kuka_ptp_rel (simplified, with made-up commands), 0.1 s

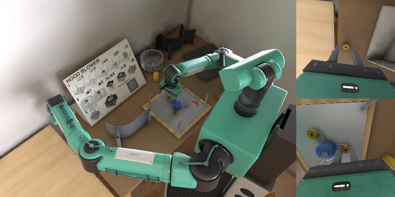R joints 43 42 -57 124 -120 105 162, 442 -176 36, 0 1 -100, 100 -8 0, 24. L joints 85 25 -101 48 96 -77 5, 784 280 50, 0 0 -100, -30 -95 0, 44. Torso joints 616. Base. Camera 52 632 1277, 32 -48 -81, -83 -55 0

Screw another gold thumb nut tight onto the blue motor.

R: PTP_REL {A1 -0.01, A2 -0.01, A3 0.02, A4 0.00, A5 -0.01, A6 0.02, A7 0.13}
R: GRIP(38.6)
